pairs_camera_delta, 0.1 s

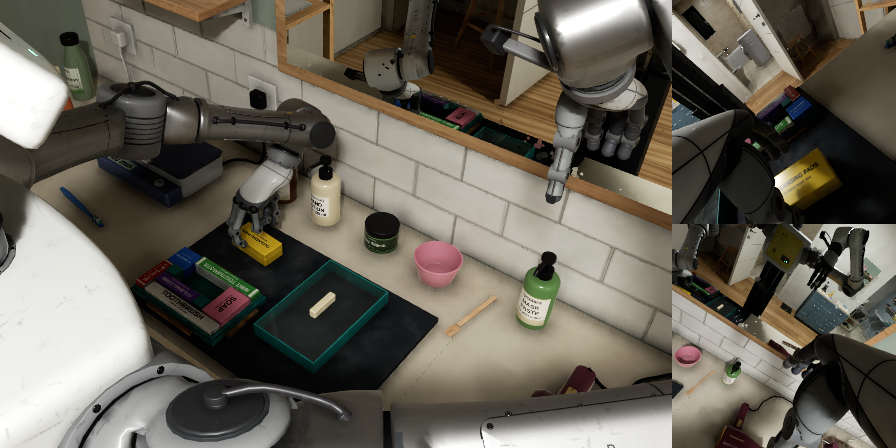R 267 -66 767, -1 76 65, 68 -47 56, 104, tips 9 -10 133, 25 112 135, 7 113 135, -11 113 131. L -157 9 1364, -2 77 64, 67 -47 58, 69, tips 12 -8 134, 26 -93 135, 7 -93 136, -11 -44 71. Base. Camera 963, 1 -76 -65

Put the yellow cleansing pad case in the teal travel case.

R: position x=-1 y=+0 z=-1 rotation rx=+0.0 ry=+0.0 rz=-0.1 | L: position x=+0 y=+2 z=+2 rotation rx=+0.8 ry=+0.1 rz=+0.1 grip=+1 thumb thumb_x=+0 thumb_y=+0 thumb_z=+0 index index_x=+0 index_y=+0 index_z=+0 middle middle_x=+0 middle_y=+0 middle_z=+0 ring ring_x=+0 ring_y=+0 ring_z=+0 | base forward=+0 left=+0 turn_left=+0.0
